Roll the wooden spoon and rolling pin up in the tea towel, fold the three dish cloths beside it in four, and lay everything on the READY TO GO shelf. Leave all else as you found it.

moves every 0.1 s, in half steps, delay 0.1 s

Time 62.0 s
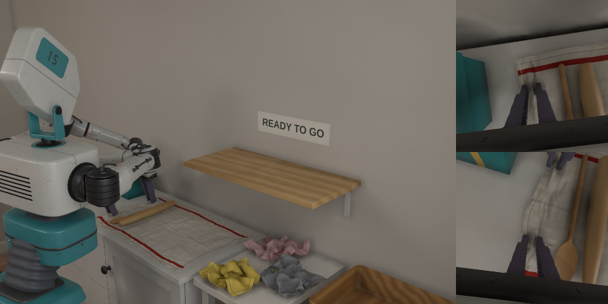C517 R380698697522593530580500440015e428621639 L414698730517597518571500430016e337604698

R503506499498500499497
L498508499497500501497
R500508500498500499497
R500506500 L499508497500500500497
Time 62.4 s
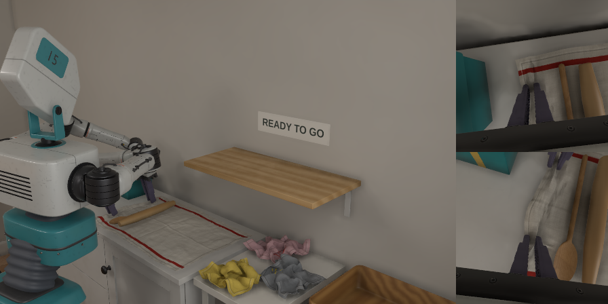C517 R380698697522593530580500440008e428621639 L414698730517597517571500430011e337604698

R503506499500500500497
L500508500499502502497
hold
hold
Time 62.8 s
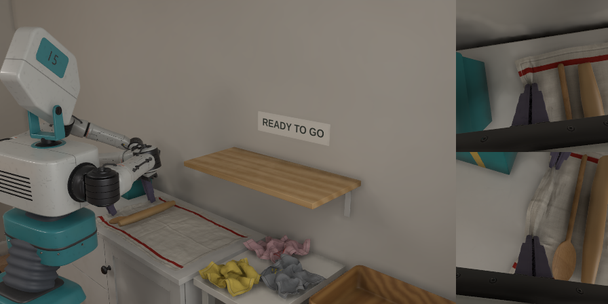C517 R380698697522593530580500440002e429621639 L414698730517597518571500429002e337604698

hold
hold
L497508501500500500507
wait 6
R502500501 L500502500500500500490
R502494501 L500496500
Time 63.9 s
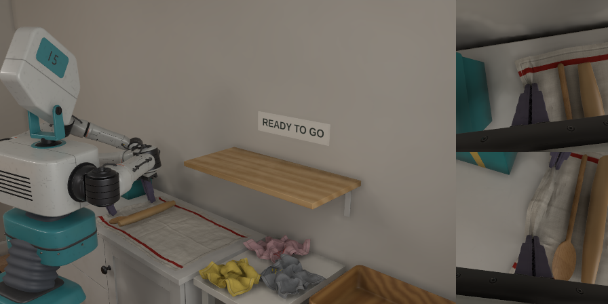C517 R380698697522593530580500440002e429621639 L414698730517597518571500429002e337604698

R503484499 L501484498
R503474495 L503474495
R508470491 L507470492
R512468491 L512468491
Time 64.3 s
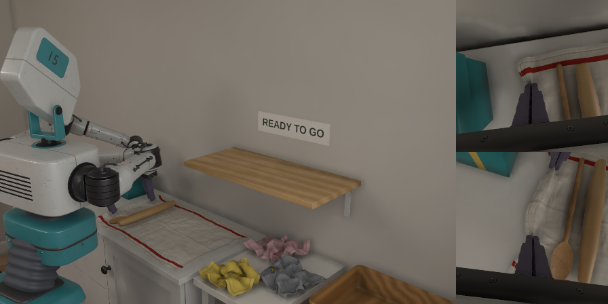C517 R381694696522593530580500440002e429620639 L415695730517597518571500429002e336602698

R514468487 L517468487
R517470482 L519470483
R521474480 L520474481
R521478480 L521478480
